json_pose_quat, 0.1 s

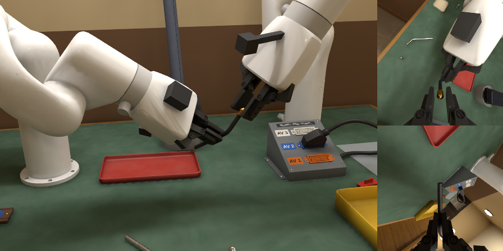R 287 -37 961, 5 81 -59, -66 47 59, 7. L 320 25 1020, -15 -53 -83, -92 -23 32, 21. Camera 891 -279 1214, -89 30 -35, 33 95 -2
{"right": {"position": [0.287, -0.037, 0.961], "rotation": [0.180, -0.301, 0.839, 0.416], "gripper": 0.007}, "left": {"position": [0.320, 0.025, 1.020], "rotation": [0.272, 0.780, -0.556, 0.096], "gripper": 0.021}}

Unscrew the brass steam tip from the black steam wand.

{"right": {"gripper": 0.000}, "left": {"position": [0.321, 0.025, 1.021], "rotation": [0.237, 0.597, -0.748, 0.167]}}
